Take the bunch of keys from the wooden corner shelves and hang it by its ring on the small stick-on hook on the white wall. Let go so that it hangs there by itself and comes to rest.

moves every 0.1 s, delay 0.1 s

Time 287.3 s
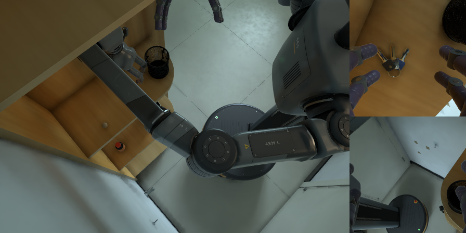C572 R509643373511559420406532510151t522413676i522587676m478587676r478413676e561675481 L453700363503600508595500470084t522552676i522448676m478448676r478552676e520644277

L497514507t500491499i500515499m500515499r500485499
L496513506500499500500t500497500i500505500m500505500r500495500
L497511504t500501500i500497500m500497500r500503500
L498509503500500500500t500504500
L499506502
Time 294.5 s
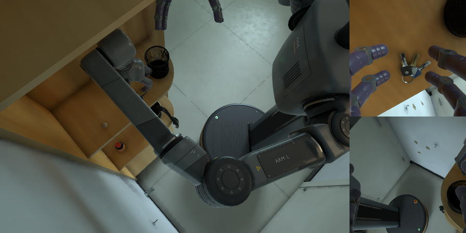C572 R509643373511559420406532510151t522413676i522587676m478587676r478413676e561675481 L460699349498600509599501511056t522538676i522462676m478463676r478538676e525641259

L504501500500508500500
L506503500500511499500
L507505499499514499500
L507508499499515500500
L506511499500514500500
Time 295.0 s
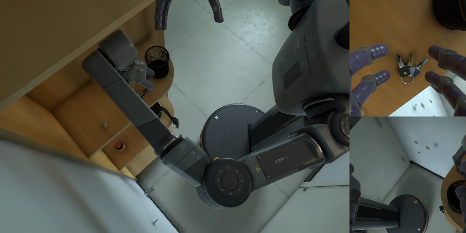C572 R508643373511559420406532510151t522413676i522587676m478587676r478413676e561675481 L463701349501600508600500491056t522538676i522462676m478463676r478538676e525642259

L504513500500510500500
L503512500500506500500
L502510500
L501507500500501500500
L500504500
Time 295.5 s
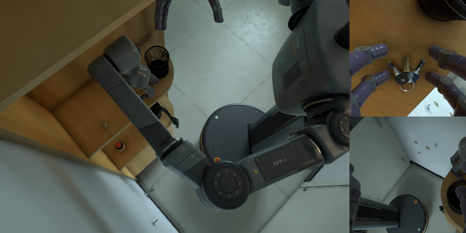C572 R508643373511559420406532510151t522413676i522587676m478587676r478413676e561675481 L465707349502600508597500478056t522538676i522462676m478463676r478538676e525645258

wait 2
Lr500500501
Lt500496500i500504500m500504500r500497500
L500501500499500500500t500495500i500505500m500505500r500496500
L500501500498500500500t500495500i500505500r500495500
Lt500495500i500505500m500505500r500496500
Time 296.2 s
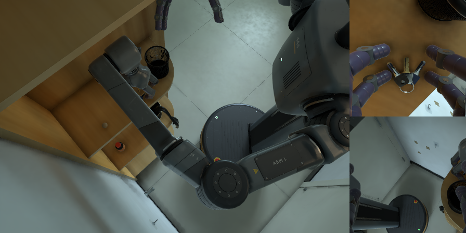C572 R509643373511559420406532510151t522413676i522587676m478587676r478413676e561675481 L464707349501600506597500477047t522533676i522466676m478466676r478535676e525644259

Lt500495500i500505500m500505500r500496500
Lt500495500i500505500r500496500
Lt500495500i500505500m500505500r500496500
Lt500495500i500505500r500496500
Lt500495500i500505500m500505500r500496500
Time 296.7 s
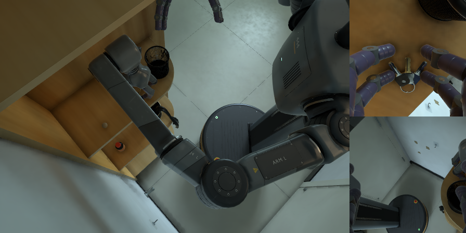C572 R509643373511559420406532510151t522413676i522587676m478587676r478413676e561675481 L464707349501600506597500477032t522525676i522474676m478472676r478529676e525644259

Lt500495500i500505500m500504500r500496500
Lt500495500i500505500m500505500r500496500
Lt500495500i500505500m500499500r500501500
Lt500495500i500505500m500499500r500501500
Lt500495500i500505500
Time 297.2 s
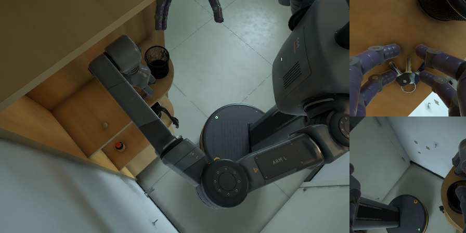C572 R509643373511559420406532510151t522413676i522587676m478587676r478413676e561675481 L465707349501600506597500477017t522517676i522481676m478473676r478528676e525644259

Lt500495500i500505500
Lt500495500i500505500
Lt500495500i500505500
Lt500495500i500505500
Lt500495500i500505500
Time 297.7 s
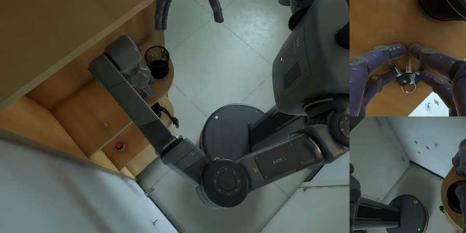C572 R509643373511559420406532510151t522413676i522587676m478587676r478413676e561675481 L465707349502600506597500477001t522509676i522488676m478473676r478528676e525644259

Li500505500
Lt500498499i500503498m500504499r500496499
Lt500491495i500515492m500516495r500484495
Lt500495497i500508496m500509498r500491498
Lt500498499i500504499m500503500r500496499
Lt500499499i500503499
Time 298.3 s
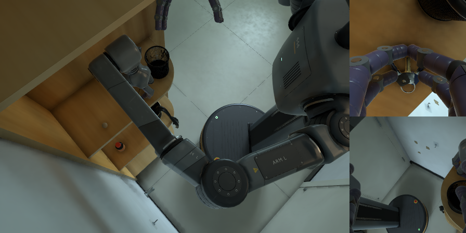C572 R509643373511559420406532510151t522413676i522587676m478587676r478413676e561675481 L465707349502600506597500477000t522506675i522491675m478475675r478526675e525644259

hold
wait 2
L500500500500500500500
L500498500
L500495500i500503499m500503499
L500491501
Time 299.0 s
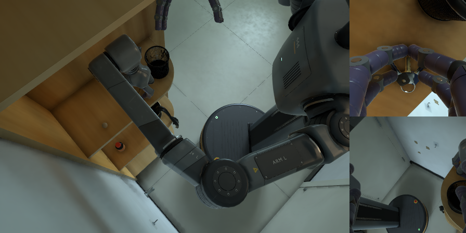C572 R508643373511559420406532510151t522413676i522587676m478587676r478413676e561675481 L465707349502600506597500477000t522507675i522491675m478475676r478526675e525644259

L500488500
L501486500
L500485500
L500486500
L500489500e501491502
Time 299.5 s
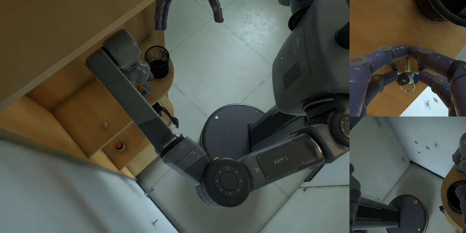C572 R509643373511559420406532510151t522413676i522587676m478587676r478413676e561675481 L465700349501600506597500477000t522507675i522491675m478475676r478526675e525641259

L500494500e501494501
L500497500
hold
hold
hold
hold
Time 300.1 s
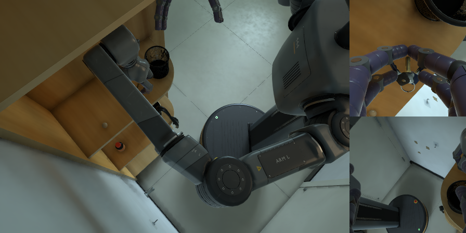C572 R508643373511559420406532510151t522413676i522587676m478587676r478413676e561675481 L464697349502600506597500477000t522507675i522491675m478475676r478526675e525640260

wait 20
L502498496500497499500
L504496491499493497500
L506493480499490496500
L508492469499488497500
L511493458498489498500
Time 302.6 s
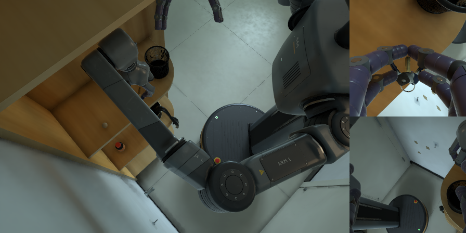C572 R508643373511559420406532510151t522413676i522587676m478587676r478413676e561675481 L467695341505600505600495492000t522507675i522491675m478475676r478526675e528639254

L512495451497491499500
L511499449497494500500
L511504449497496501500e525502465
L511510450497498502500e528501466
L511515452496500504500
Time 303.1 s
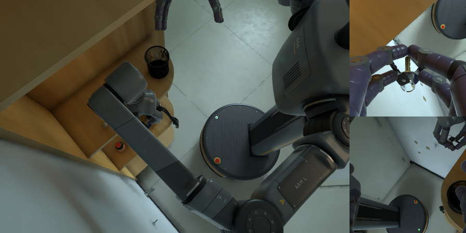C572 R508643373511559420406532510151t522413676i522587676m478587676r478413676e561675481 L473696313503600501600497503000t522507675i522491675m478475676r478526675e542640234

L511521454495501505500
L511527457496502505500
L510533461496503505500
L510536465495504506500
L510539470495504506500
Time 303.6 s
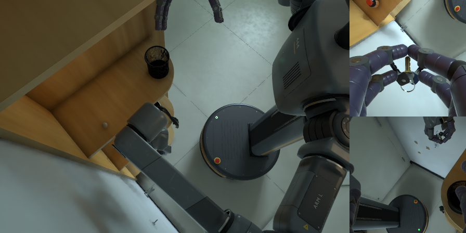C572 R508643373511559420406532510151t522413676i522587676m478587676r478413676e561675481 L479712289491599493600509498000t522507675i522491675m478475676r478526675e559647218

L510543473495505505500
L509545476494506505500
L509546478494506505500e517509491
L509548481495505504500e514508493
L508548483495506504500e510510495
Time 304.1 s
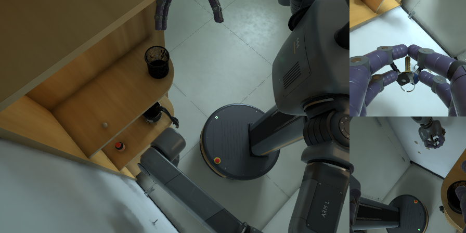C572 R509643373511559420406532510151t522413676i522587676m478587676r478413676e561675481 L483738276481597485598517487000t522507675i522491675m478475676r478526675e570654212

L508548484495506504500e508510496
L507549485495506504500e504508498
L507550485494506503500
L508549486494506502500
L507549486494506501500
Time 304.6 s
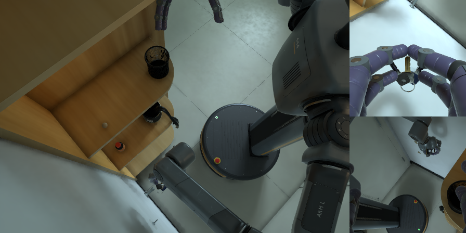C572 R509643373511559420406532510151t522413676i522587676m478587676r478413676e561675481 L487766267473594477594520473000t522507675i522491675m478475676r478526675e571659212

L506549486494506501500
L507550486494506500500
L506549485494505499500
L505549483493505498500e480512512
L504547482492506497500e477512515
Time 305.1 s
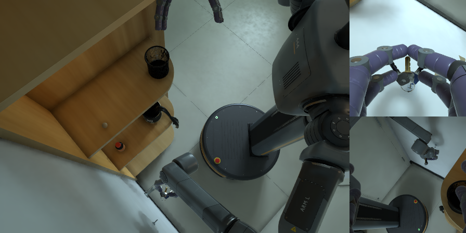C572 R509643373511559420406532510151t522413676i522587676m478587676r478413676e561675481 L490794258472591469591514461000t522507675i522491675m478475676r478526675e562666216

L501539484492505495500t500498499
L499529486493503494500
L498517490495502495500
L499508495497501496500
L499501498498500498500
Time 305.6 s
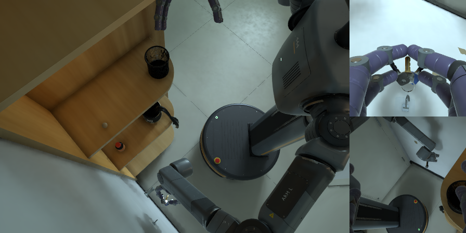C572 R508643373511559420406532510151t522413676i522587676m478587676r478413676e561675481 L490808251478589460589501454000t522507675i522491675m478475676r478526675e553671223

L500499499499500499500
hold
hold
hold
hold
hold
hold
hold
hold
L500500500
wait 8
L497497493
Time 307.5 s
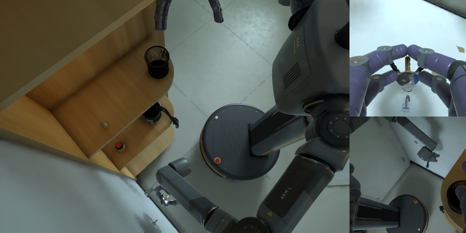C572 R508643373511559420406532510151t522413676i522587676m478587676r478413676e561675481 L490808251479589459589500454000t522507675i522491675m478475676r478526675e552672224

L494494486499500501500
L492493481498500501500
L492494480498500501500
L492496481498500501500
L492499483498500501500
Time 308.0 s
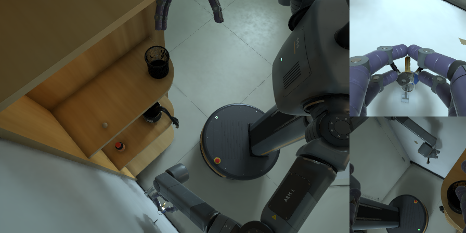C572 R509643373511559420406532510151t522413676i522587676m478587676r478413676e561675481 L486805241478587457589500454000t522507675i522491675m478475676r478526675e555670221

L493502486498500502500
L495505490497500502500
L498508495496500502500
L499509498495500502500
L499510499492500504500
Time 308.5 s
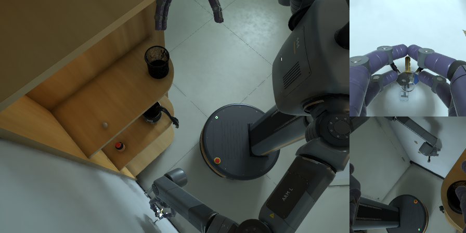C572 R509643373511559420406532510151t522413676i522587676m478587676r478413676e561675481 L484808236475584452589500454000t522507675i522491675m478475676r478526675e553672224

L499512498488500506500
L499513498486500507500
L498512498484500508500
L498511497483500509500
L497510497484500509500
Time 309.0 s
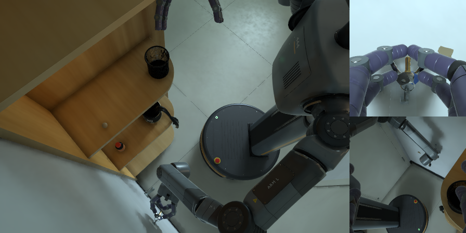C572 R508643373511559420406532510151t522413676i522587676m478587676r478413676e561675481 L482815234465564432589500455000t522507675i522491675m478475675r478526675e543682236

L497508497486500508500
L498507497487500507500
L499506497489500505500
L500504498493500504500
L500502500496500502500
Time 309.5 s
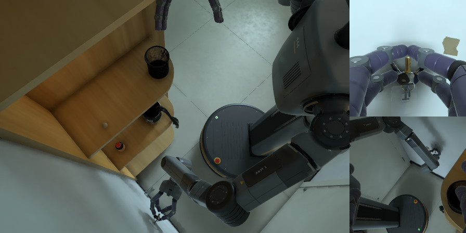C572 R508643373511559420406532510151t522413676i522587676m478587676r478413676e561675481 L481817232459544420589501455000t522507675i522491675m478475675r478526675e539693248

hold
hold
hold
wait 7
L500500501
hold
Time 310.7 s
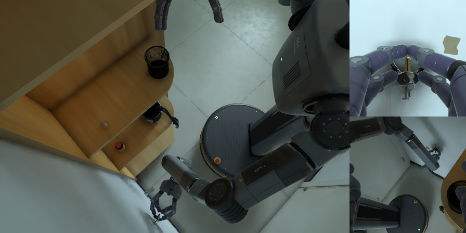C572 R509643373511559420406532510151t522413676i522587676m478587676r478413676e561675481 L481818232459542419589500455000t522507675i522491675m478475675r478526675e538694249

hold
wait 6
L500501501t500499500i500502499m500502500
L500502501t500510501i500491500m500496500r500502500
Lt500524501i500476501m500488500r500510500
L500501500t500530501i500469501m500484501r500514501
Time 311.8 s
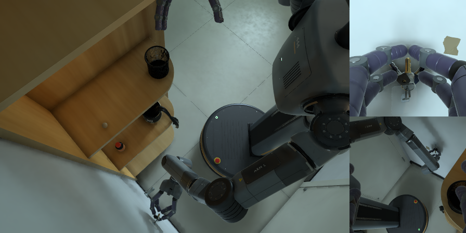C572 R509643373511559420406532510151t522413676i522587676m478587676r478413676e561675481 L481818232459542419589500455016t522518676i522483676m478471675r478529675e538694249

Lt500523499m500487500r500512500
Lt500512499m500493500r500507500
hold
L501499500
L503497505
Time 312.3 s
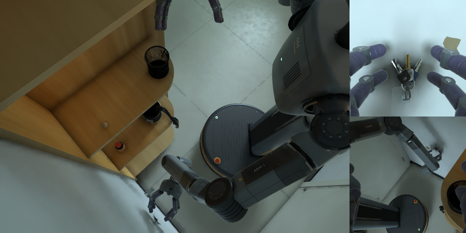C572 R509643373511559420406532510151t522413676i522587676m478587676r478413676e561675481 L481818232459542419589500455063t522541676i522459676m478459676r478541676e538694249

L505494510
L508491516
L511488521
L514486528
L516484531500500500500
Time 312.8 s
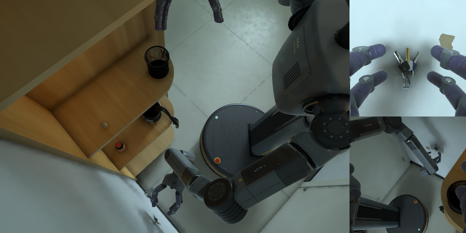C572 R508643373511559420406532510151t522413676i522587676m478587676r478413676e561675481 L486813242459543420589500454063t522541676i522459676m478459676r478541676e537691249

L514485528
L511489522
L508492516
L506494511
L503497505
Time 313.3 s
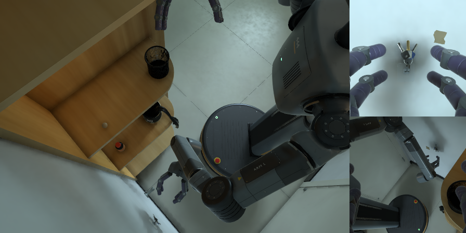C572 R508643373511559420406532510151t522413676i522587676m478587676r478413676e561675481 L492807254459543420589500454063t522541676i522459676m478459676r478541676e535689250

hold
L500500500
hold
hold
hold
